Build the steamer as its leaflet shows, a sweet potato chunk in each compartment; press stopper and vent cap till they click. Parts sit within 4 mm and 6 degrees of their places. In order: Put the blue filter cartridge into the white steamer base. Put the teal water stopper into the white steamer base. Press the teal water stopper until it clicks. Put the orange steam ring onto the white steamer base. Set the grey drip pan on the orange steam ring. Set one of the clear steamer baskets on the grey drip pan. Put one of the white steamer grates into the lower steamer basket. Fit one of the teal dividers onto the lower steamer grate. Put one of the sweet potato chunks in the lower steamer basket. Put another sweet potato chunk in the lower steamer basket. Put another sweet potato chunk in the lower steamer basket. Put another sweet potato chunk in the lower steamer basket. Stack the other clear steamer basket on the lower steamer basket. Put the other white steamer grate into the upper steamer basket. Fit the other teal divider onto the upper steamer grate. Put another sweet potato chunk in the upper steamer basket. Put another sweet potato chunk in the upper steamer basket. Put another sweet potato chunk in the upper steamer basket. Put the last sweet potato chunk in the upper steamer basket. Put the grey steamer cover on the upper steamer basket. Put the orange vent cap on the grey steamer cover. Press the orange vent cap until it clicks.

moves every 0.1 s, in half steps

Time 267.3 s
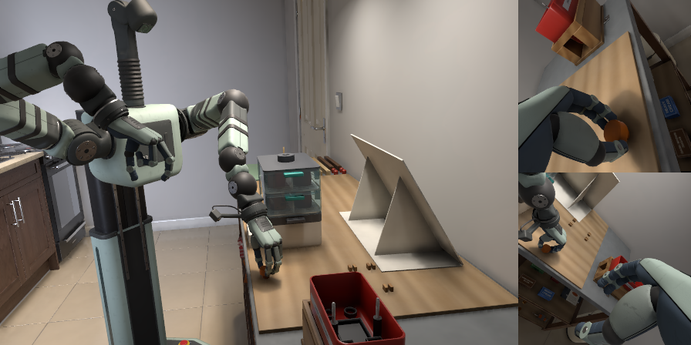C513 R443536433500600500599500488049t513508604i520570605m506570605r491533555e353495446 L496603458500600500442500581023t512480605i520444606m505444605r492466555e478512536

Li499502499
Lt501491498i499504499m500504499r500500497
Li500505499
Lm500505499r500500498
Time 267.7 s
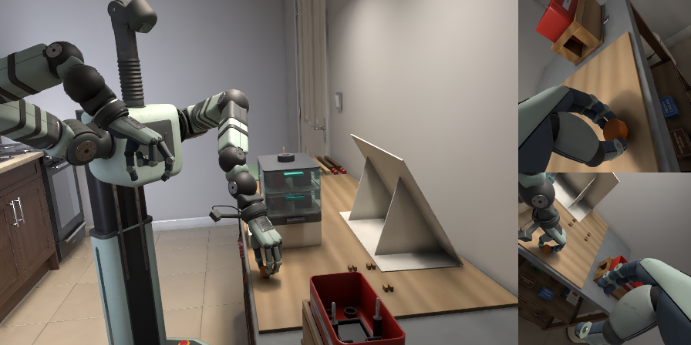C513 R443536433500600500599500488049t513508604i520570605m506570605r491533555e353495446 L496603458500600500442500581021t513478604i520444605m505444605r492466552e478512536

Lm500505498r500500498
L499494504
L500470507r500500498
L502440511
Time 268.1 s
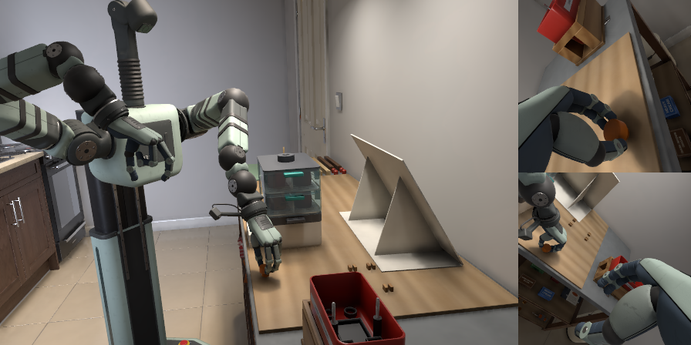C513 R444536433500600500599500488049t513508604i520570605m506570605r491533555e353495446 L496600458500600500442500581021t513478604i520444605m505445605r492466550e478510537

L506418526r500499498
L510408541
L513402547
L515402548t501489497i499505499m500505498r500499499
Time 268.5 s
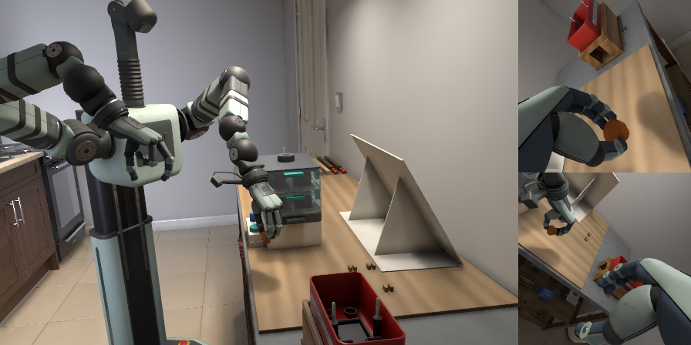C513 R443536433500600500599500488049t513508604i520570605m506570605r491533555e353495446 L499581465500600500442500582021t513478604i520444605m505445605r492465548e480494546

L512406548t501488497i499506499m500506498
L512406548t501487497r500499499
L512404548e500450559
L513406551t501488497e499454560
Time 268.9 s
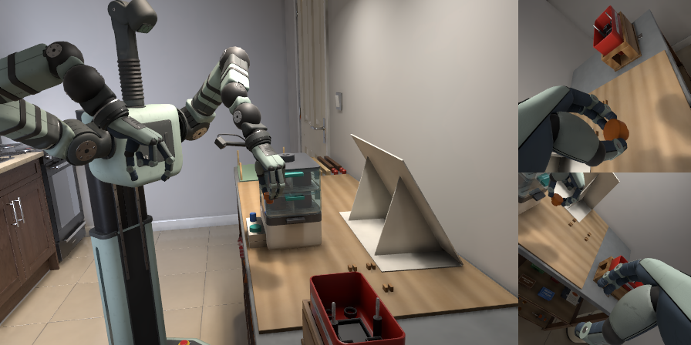C513 R443536433500600500599500488049t513508604i520570605m506570605r491533555e353495446 L501560475500600500442500582020t513478604i520444605m505445605r492464547e480480560

L515408555e493456561
L517412559e492462563
L520428571503500500500e499470570
L524446586
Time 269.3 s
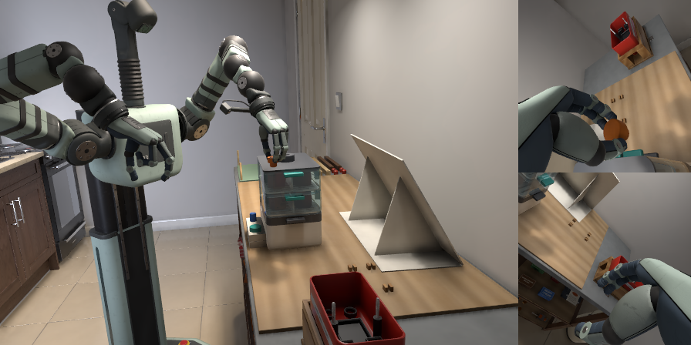C513 R443536433500600500599500488049t513508604i520570605m506570605r491533555e353495446 L505541489500600500442500582020t513478604i520444605m505445605r492464547e478471576

L529466597
L531478601
L531484601
L527492593
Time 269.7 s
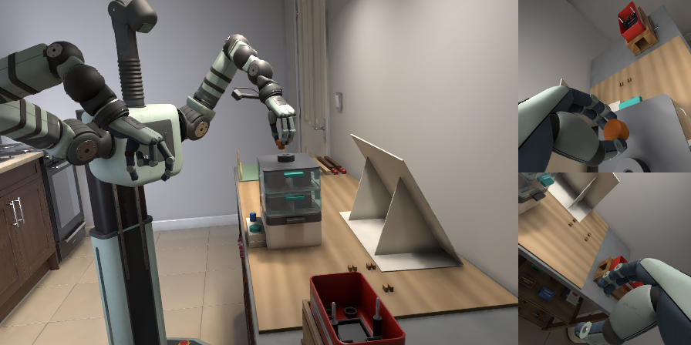C513 R444536434500600500599500488049t513508604i520570605m506570605r491533555e353495446 L512535510501600501442500582020t513478604i520444605m505445605r492464547e480469597

L516514563
L507534532
L502528511
hold
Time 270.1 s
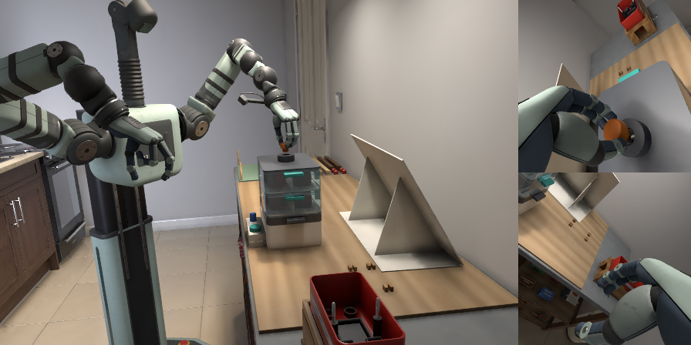C513 R444536434500600500599500488049t513508604i520570605m506570605r491533555e353495446 L515540519500600501442499582020t513478604i520444605m505445605r492464547e482471605

hold
hold
hold
hold
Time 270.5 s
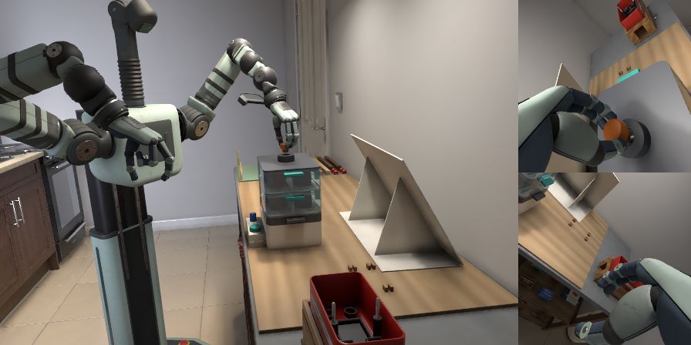C513 R443536434500600500599500488049t513508604i520570605m506570605r491533555e353495446 L515540519500600501442499582020t513478604i520444605m505445605r492464547e482471605

L500502503
L501506506
L500510507497500500500
L500510507
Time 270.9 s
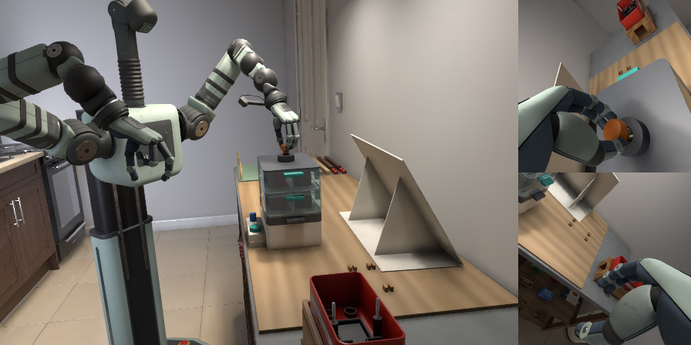C513 R444536433500600500599500488049t513508604i520570605m506570605r491533555e353495446 L515541520500600500442500582020t513478604i520444605m505445605r492464547e482472605

L501510506
L499510504
L498510503
L500512503
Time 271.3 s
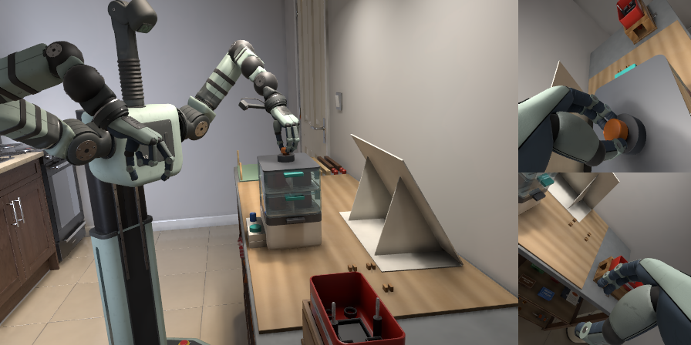C513 R443536433500600500599500488049t513508604i520570605m506570605r491533555e353495446 L515544520500600500442500582020t513478604i520444605m506445605r492464547e483473606

L500510503
L499508504
hold
hold
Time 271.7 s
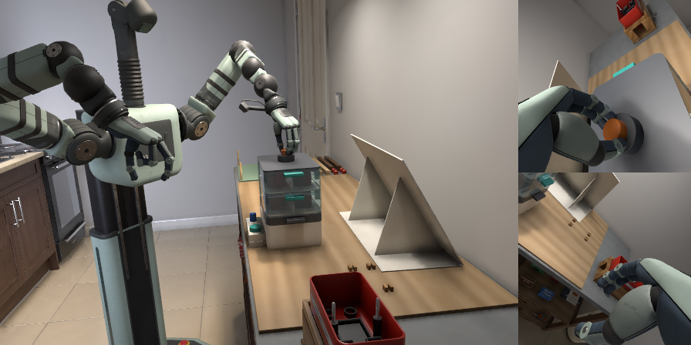C513 R443536433500600500599500488049t513508604i520570605m506570605r491533555e353495446 L515545520501600500442501582020t513478604i520444605m506445605r492464547e484473605

L500500503500500500500
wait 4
L500500503
hold
hold
hold
Lt501492498i499504499m500504499
Lt500498500i500501500m500501500
Lt500501500i500499500m500499500
hold
Li500499500m500499500
Lt500501500i500499500m500499500
Lt500504500i500496500m500496500
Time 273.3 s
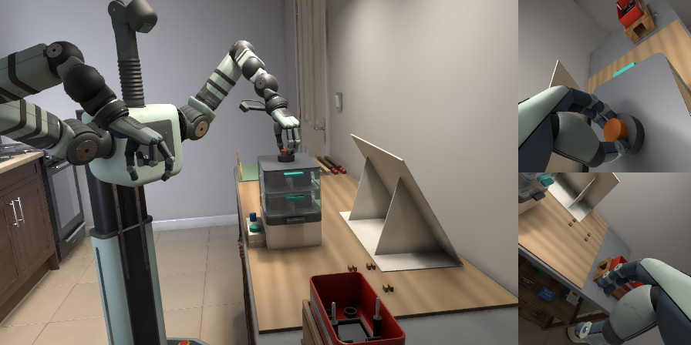C513 R444536433500600500599500488049t513508604i520570605m506570605r491533555e353495446 L515545520501600500442501582025t513480604i521442606m506443605r492464547e484473605

Lt500506500i500494500m500494500r500501503
Lt500504500r500502505
Lt500501500i499498500r500502505
L498494503r500501505
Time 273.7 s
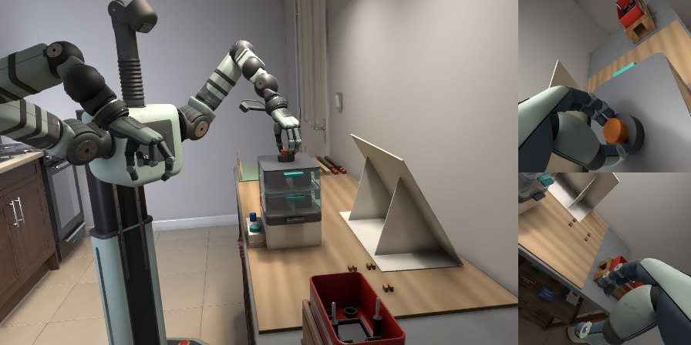C513 R444536433500600500599500488049t513508604i520570605m506570605r491533555e353495446 L515545520501600500442500582034t513484604i520437606m506437605r492466552e484473605

L495482507
L495476514499500502500
L490486527
L490498535499500502500
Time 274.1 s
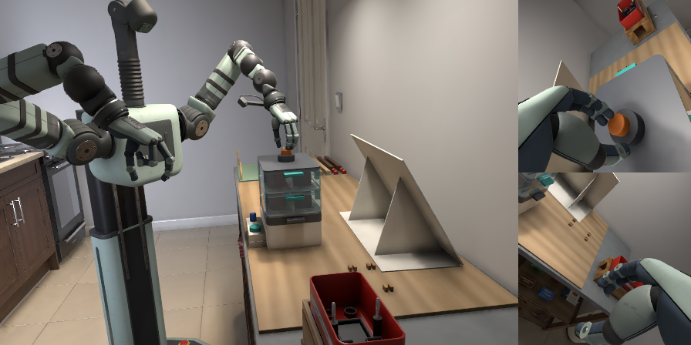C513 R443536433500600500599500488049t513508604i520570605m506570605r491533555e353495446 L514541524500600499442501582034t513484604i520437606m506437605r492466555e482473609

L494502523
L499502509
hold
Li500502499
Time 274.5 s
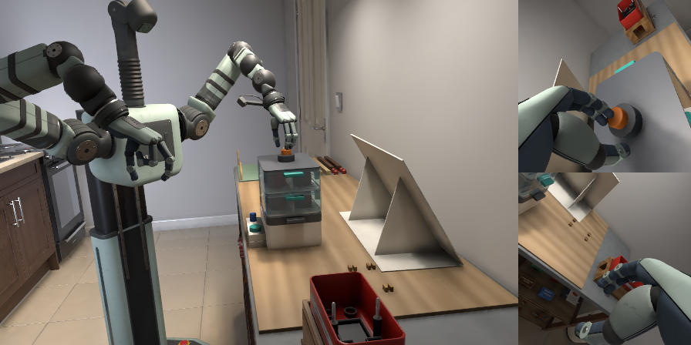C513 R443536433500600500599500488049t513508604i520570605m506570605r491533555e353495446 L513541525499600499442501582034t513484604i520437606m506437605r492466555e482473612

hold
L499508504
L499512504
L499516504
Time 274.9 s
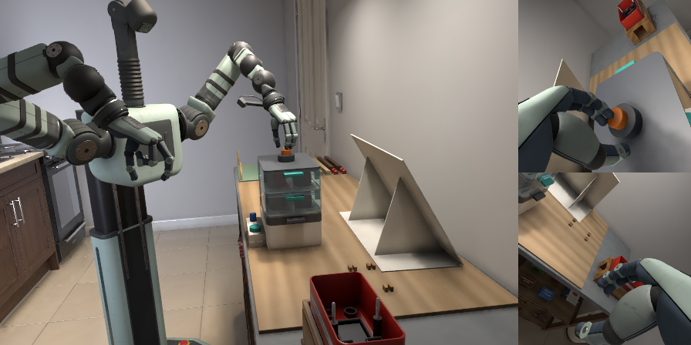C513 R443536434500600499599500488049t513508604i520570605m506570605r491533555e353495446 L514541525500600498442502581033t513484604i520438605m506438605r492466555e482473612

L499520504i500499501
L499524504
L499528504505500503500m499499501
L499534504
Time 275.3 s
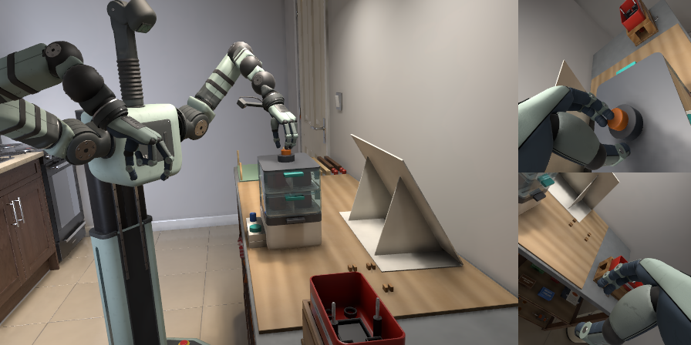C513 R443536434500600499599500488049t513508604i520570605m506570605r491533555e353495446 L514542525501600496442504581032t513484604i519440604m505439604r492466555e482474612

L498534506508500503500i501497502m500498502
L503500502500500500500i501496502m500497502
Li501495502m500496502
L503504500
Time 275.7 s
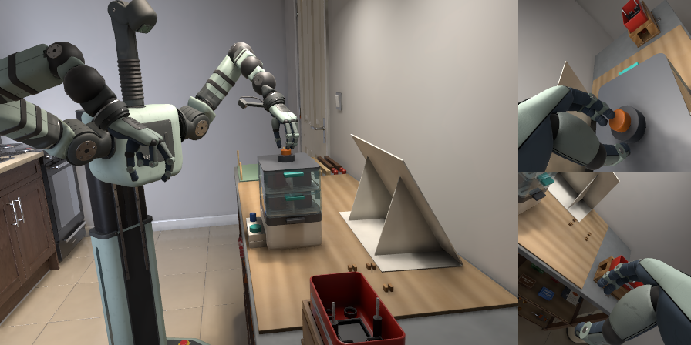C513 R444536433500600500599500488049t513508604i520570605m506570605r491533555e353495446 L514541524501600495442505581034t513484604i520439606m505436606r492466555e482474613

Li500498500m500500499
hold
hold
L495500504507500505500
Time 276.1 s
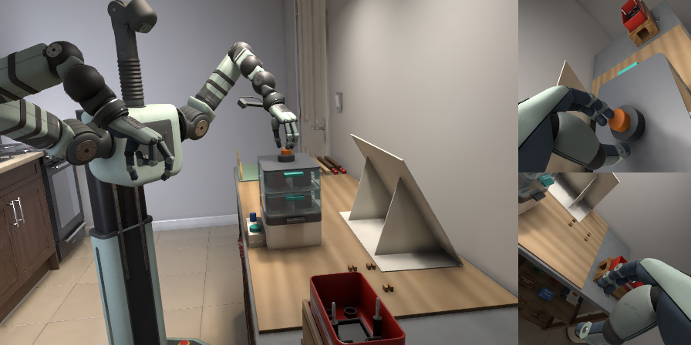C513 R443536434500600499599500488049t513508604i520570605m506570605r491533555e353495446 L514541525501600496442504581034t513484604i520437606m505437605r492466555e482474612

L493498507509500504500
L494498505506500502500
Li500502499
hold
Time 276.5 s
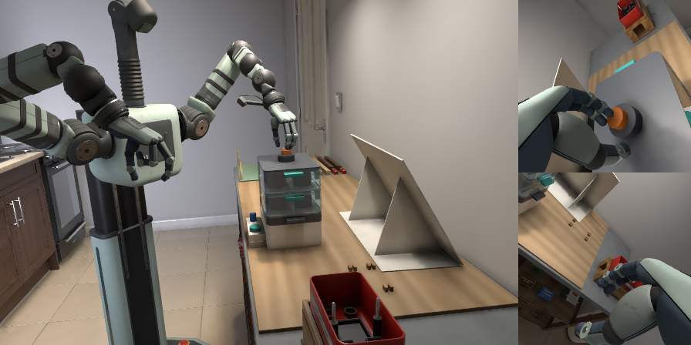C513 R443536433500600500599500488049t513508604i520570605m506570605r491533555e353495446 L513541525499600500442500581035t513484604i520436605m505437605r492466555e481473611

Li500502499
hold
L499504502m500501500
L499508502
L499512504i500500501
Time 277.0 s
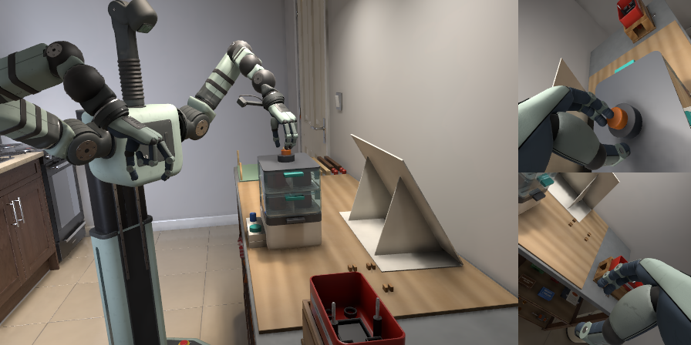C513 R443536434500600500599500488049t513508604i520570605m506570605r491533555e353495446 L513541525500600499442500581033t513484604i520438604m505438605r492466555e481473611

L499516504
L499522504m501499501
L499526504
L498532506i501498501
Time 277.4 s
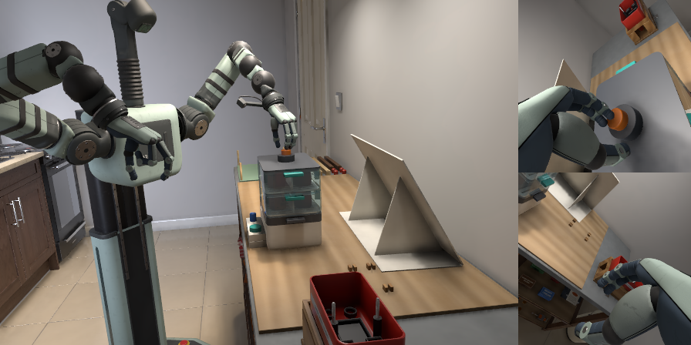C513 R443536434500600499599500488049t513508604i520570605m506570605r491533555e353495446 L513542525501600497442503581032t513484604i519439605m505439605r492466555e482473611

L500534507i501497501
L500530507m500497502
L497526508i501495502
L497520508m500496502
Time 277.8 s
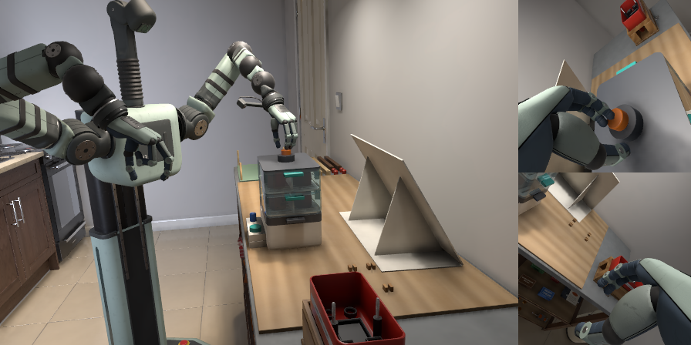C513 R443536434500600499599500488049t513508604i520570605m506570605r491533555e353495446 L514542525501600497441503581032t513484604i520440605m505439605r492466555e482473611

L498516506i501495502m500496502
L498512506i501495501
L499510504
Li501495501m500497501
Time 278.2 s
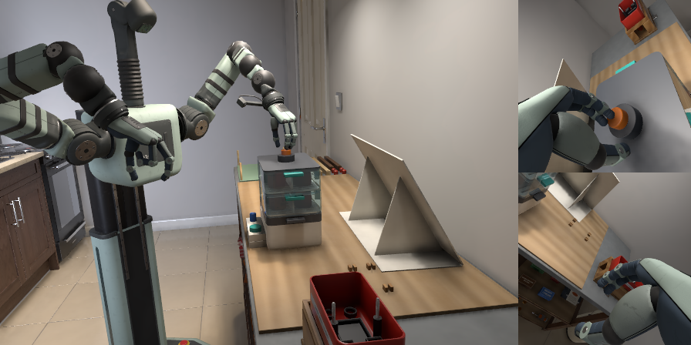C513 R443536434500600500599500488049t513508604i520570605m506570605r491533555e353495446 L513541525500600498442501581033t513484604i520438606m506438605r492466555e481473611

hold
hold
L499510504i501495500
L499508504
hold
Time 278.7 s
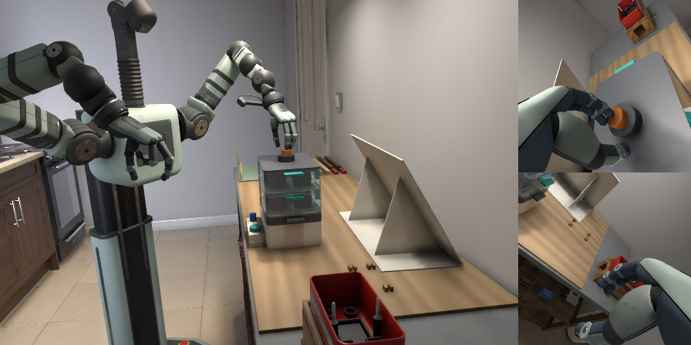C513 R443536434500600500599500488049t513508604i520570605m506570605r491533555e353495446 L513541525500600499442501581034t513484604i520436606m506437606r492466555e481473611

L500508503503500502500i500496500m499498501
hold
Li500497500
hold
L501512506i500499500
L501516506m500498501
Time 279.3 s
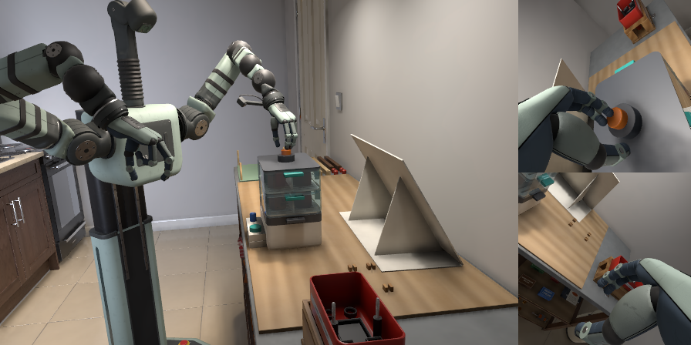C513 R443536433500600500599500488049t513508604i520570605m506570605r491533555e353495446 L513541525500600499442500581035t513484604i520435605m505437605r492466555e481473611

L501522506i500500501
L501526506i500501500
L501530506m500497501
L500536507
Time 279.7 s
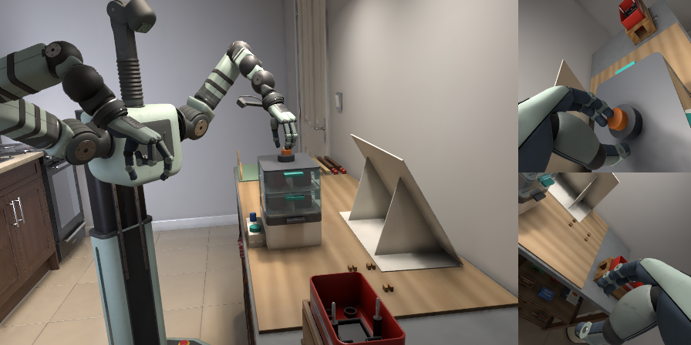C513 R443536434500600499599500488049t513508604i520570605m506570605r491533555e353495446 L513542525501600497442502581034t513484604i520436605m505439605r492466555e482473611

L501540508
L500542510m500495502
L500538510
L500532510i500499502m500494503
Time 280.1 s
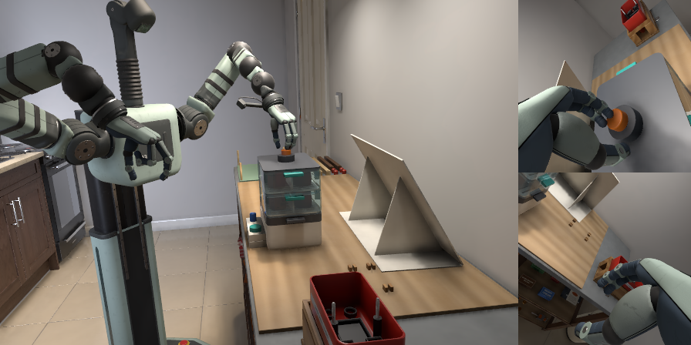C513 R443536434500600499599499488049t513508604i520570605m506570605r491533555e353495446 L513542525501600496442504581033t513484604i520437604m505439604r492466555e482473612

L500528510m500494503
L500524510509500504500i500500502m501493503
L501520508
L500518507
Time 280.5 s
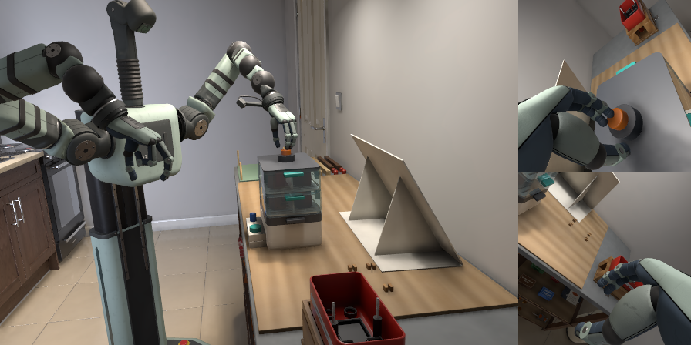C513 R443536434500600500599500488049t513508604i520570605m506570605r491533555e353495446 L513541525501600497442503581034t513484604i520436606m505438605r492466555e482473612

hold
Li500502500
hold
Li499502500m500494501
L500522507
L500528507
